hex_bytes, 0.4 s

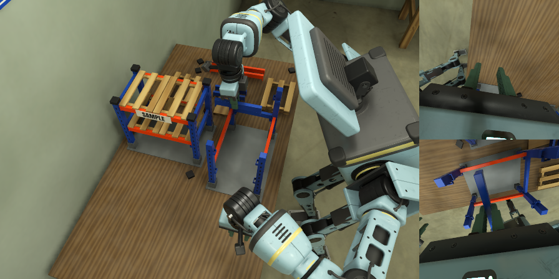R 50 807 708, 12 99 -2, 29 -2 96, 11. L 47 966 328, 0 100 -1, -95 0 30, 35. Base. Camera 1198, -4 82 57, 100 4 0

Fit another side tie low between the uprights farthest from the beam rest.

73D29190482A80B7FAFFB800800800800800800AF8800800800
